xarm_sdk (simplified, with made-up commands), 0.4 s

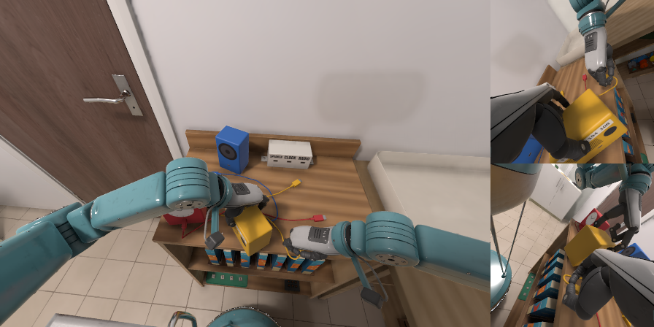R 311 -113 33, 0 0 -100, 35 94 0, 0, tips 18 38 107, 19 52 109, 7 45 62. L 369 26 97, -1 1 -100, -62 79 1, 42, tips 15 -8 123, 16 -85 119, 6 -45 63. Base. Head 6 49. Camera 152 8 543, 66 6 -75, 10 -100 0
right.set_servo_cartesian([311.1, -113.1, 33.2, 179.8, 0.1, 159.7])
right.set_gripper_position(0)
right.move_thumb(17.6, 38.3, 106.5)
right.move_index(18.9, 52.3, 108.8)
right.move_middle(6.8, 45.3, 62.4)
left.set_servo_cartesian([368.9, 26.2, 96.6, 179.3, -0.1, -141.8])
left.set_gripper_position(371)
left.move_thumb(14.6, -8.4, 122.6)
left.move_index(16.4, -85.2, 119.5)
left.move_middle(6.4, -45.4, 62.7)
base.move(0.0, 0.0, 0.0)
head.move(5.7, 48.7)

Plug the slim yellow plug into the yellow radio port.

right.set_servo_cartesian([366.8, -156.1, 37.2, 179.8, 0.0, 144.0])
right.move_thumb(19.6, 49.5, 100.4)
right.move_index(21.9, 40.4, 100.8)
right.move_middle(6.7, 45.3, 61.7)
left.set_servo_cartesian([374.2, 10.9, 96.3, 179.9, 0.0, -127.6])
left.set_gripper_position(237)
left.move_thumb(19.0, -47.3, 111.7)
left.move_index(19.8, -49.2, 107.7)
left.move_middle(6.4, -45.5, 62.7)
base.move(0.1, 0.0, 0.0)
head.move(5.5, 48.7)
